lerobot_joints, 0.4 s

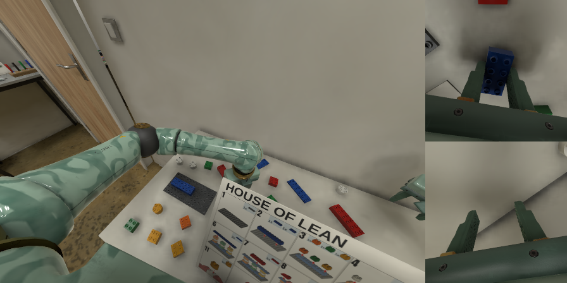R joints 110 70 -119 92 -122 75 -134, 521 -491 850, 18 -17 -97, 66 75 0, 52. L joints 78 15 -91 95 99 -103 -32, 447 16 784, 1 -1 -100, 57 -82 1, 31. Torso joints 265. Base. Camera 174 26 1302, 66 23 -71, 32 -95 0
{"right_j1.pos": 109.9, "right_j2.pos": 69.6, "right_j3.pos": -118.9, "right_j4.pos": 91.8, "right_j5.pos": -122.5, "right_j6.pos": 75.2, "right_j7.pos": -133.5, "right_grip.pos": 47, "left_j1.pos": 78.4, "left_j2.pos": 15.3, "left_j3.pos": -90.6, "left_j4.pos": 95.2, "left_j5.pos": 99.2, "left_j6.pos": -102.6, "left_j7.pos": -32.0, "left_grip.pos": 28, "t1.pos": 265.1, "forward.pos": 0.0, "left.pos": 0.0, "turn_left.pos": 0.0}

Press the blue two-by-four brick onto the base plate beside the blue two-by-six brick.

{"right_j1.pos": 109.9, "right_j2.pos": 69.6, "right_j3.pos": -118.9, "right_j4.pos": 91.8, "right_j5.pos": -122.5, "right_j6.pos": 75.2, "right_j7.pos": -133.5, "right_grip.pos": 47, "left_j1.pos": 83.9, "left_j2.pos": 16.9, "left_j3.pos": -89.7, "left_j4.pos": 95.8, "left_j5.pos": 106.5, "left_j6.pos": -105.2, "left_j7.pos": -24.2, "left_grip.pos": 0, "t1.pos": 265.2, "forward.pos": -0.1, "left.pos": 0.0, "turn_left.pos": 0.0}
